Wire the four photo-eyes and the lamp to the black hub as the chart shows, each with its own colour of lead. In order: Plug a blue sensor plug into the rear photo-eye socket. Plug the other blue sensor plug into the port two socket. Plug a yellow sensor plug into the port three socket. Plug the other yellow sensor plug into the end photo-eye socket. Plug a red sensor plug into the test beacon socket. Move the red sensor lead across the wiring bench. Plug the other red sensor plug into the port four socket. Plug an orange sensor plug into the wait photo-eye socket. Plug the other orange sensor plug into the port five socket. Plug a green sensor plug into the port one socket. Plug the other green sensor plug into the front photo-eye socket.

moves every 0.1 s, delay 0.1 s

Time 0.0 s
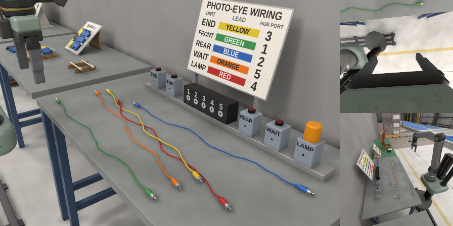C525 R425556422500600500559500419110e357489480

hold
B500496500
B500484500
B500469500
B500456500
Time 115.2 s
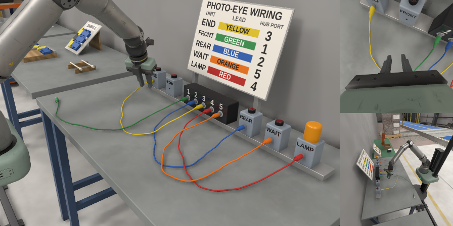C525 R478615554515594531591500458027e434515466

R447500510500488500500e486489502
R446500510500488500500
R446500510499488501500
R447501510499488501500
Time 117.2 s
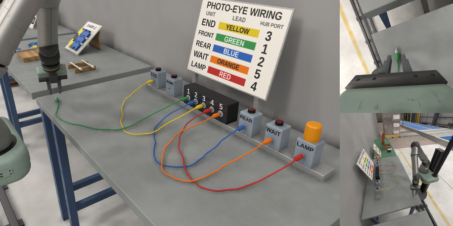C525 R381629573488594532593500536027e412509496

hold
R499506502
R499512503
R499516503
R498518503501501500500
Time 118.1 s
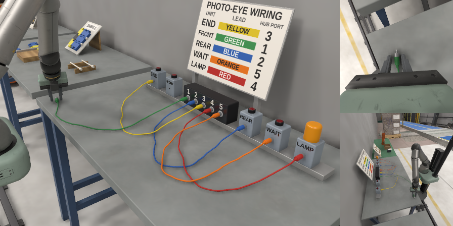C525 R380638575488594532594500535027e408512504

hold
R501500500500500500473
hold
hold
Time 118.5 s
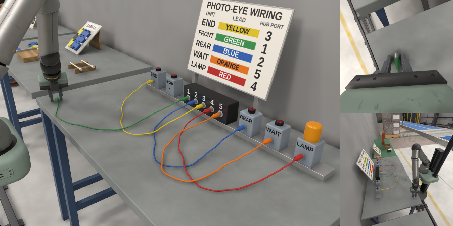C525 R380639575488594532594500535015e408512504

hold
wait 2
R500490500500503500500
R501478500500506500500
R505467500500510500500
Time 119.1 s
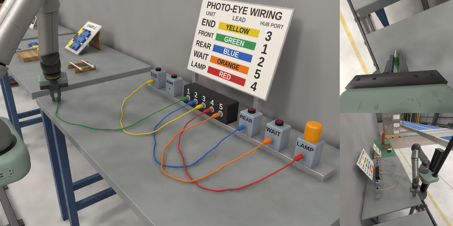C525 R380637575488594533594500533014e407511503

R511462500500514500500
R526468498500515500500
R540478498500516500500
R549486498500516501500
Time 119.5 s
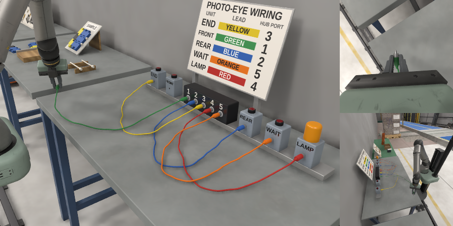C525 R386622574495594534599500514014e405503492

R551491497500515500500
R552494497500514500500
R552496497500514500500e514503490
R552498496500514500500e515505492
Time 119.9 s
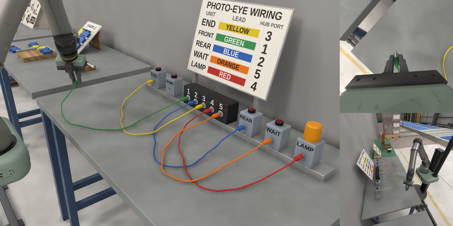C525 R409617573503594535600501491014e409502485

R552499496500513499500
R552500496500513499500
R552500497500513500500
R552500497500513500500
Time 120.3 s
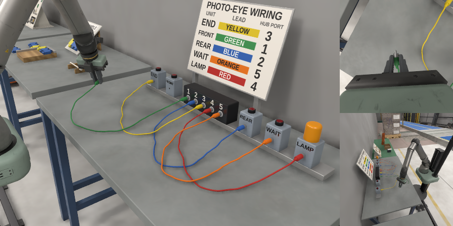C525 R432617571510594533596500470014e415505482

R552501496500513500500
R552501497500513500500
R552502497500513499500
R551502497500514499500
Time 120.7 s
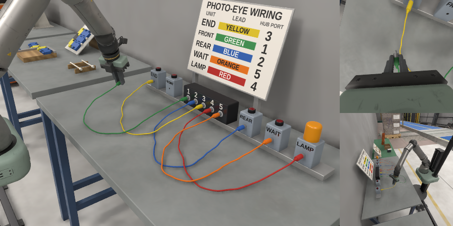C525 R456617569516594530588501452014e422509482

R551502498500514499500e517516504
R552505499500514500500
R551508500500514500500
R544512505500514499500
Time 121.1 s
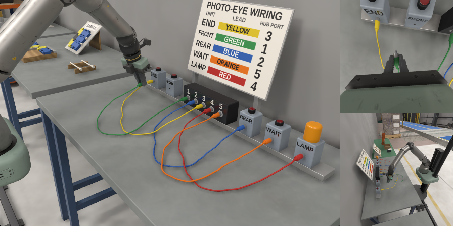C525 R479619568522594526575501434014e430517484

R536516508500513499500
R525516509500510499500
R514514508500507499500
R505507505
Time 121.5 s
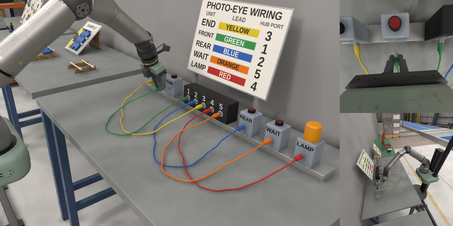C525 R495625570527594521561500421014e436527491

R501502502501501500500
hold
R500500500500500500500
hold
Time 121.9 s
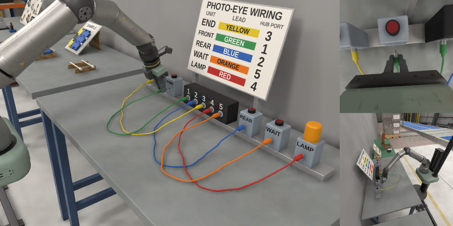C525 R497627571528594521559500419014e436529493

R503500503
R507500505
R508500506
R507500506
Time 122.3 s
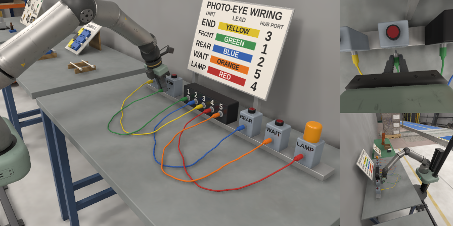C525 R499627573528594520559500419014e437530494

R507500506
R507500506
R507500506
R507500506
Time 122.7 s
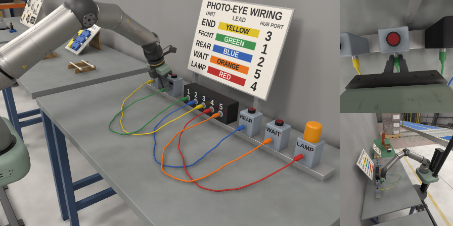C525 R501627574527594519558500419014e438534495

R506500506
R504500504
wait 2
R501500502
R499501500
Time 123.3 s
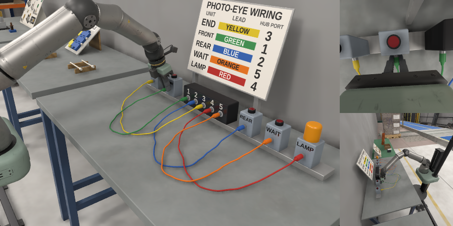C525 R502627575527594519558500419014e439535496

R499501499
hold
hold
R499500499500500501513
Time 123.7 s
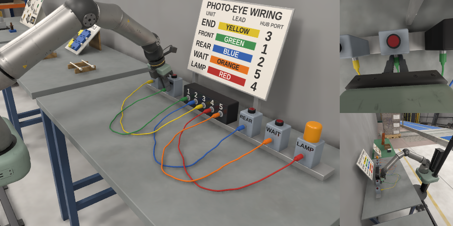C525 R502627575528594521559500419014e438533496

hold
hold
R499500500
R498495499
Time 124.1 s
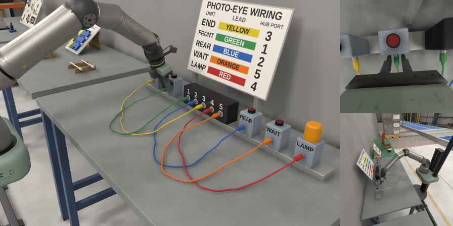C525 R502627574528594521559501419027e438534495

R496486497
R492475494500500500504
R487467490
R481464485500500500521e484469481
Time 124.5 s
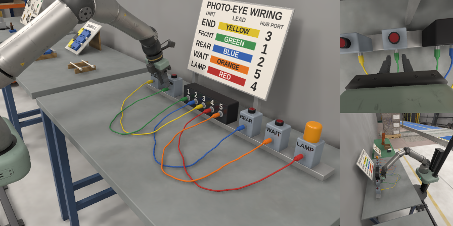C525 R499619573528594521559501419031e436529493

R474467480e481466478
R469472477499500500526e476465477
R466476475e473467477
R466480475500500500522
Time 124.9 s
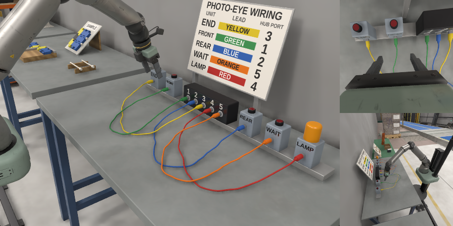C525 R486605564528594521559500419078e427514484

R468483476
R473486480500500501510
R481490486
R489494492
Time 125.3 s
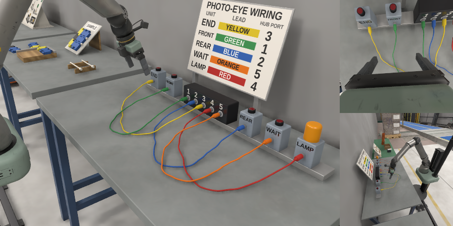C525 R473598554528594521559500419110e414502475

R495498497
hold
hold
hold
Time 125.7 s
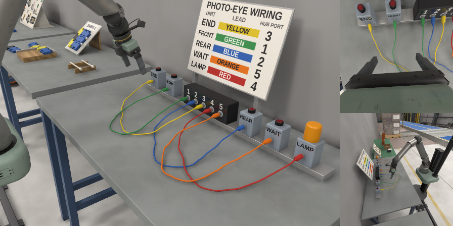C525 R471597553528594521559501419110e411500473

hold
hold
hold
hold
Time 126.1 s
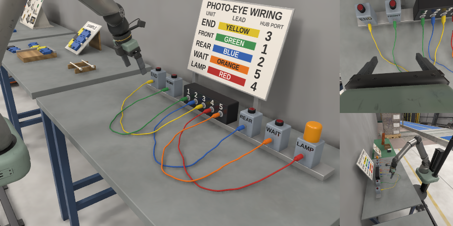C525 R471597553528594521559501419110e411500473

hold
hold
hold
hold
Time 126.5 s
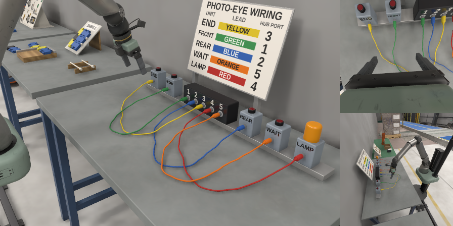C525 R471597553528594521559501419110e411500473

done
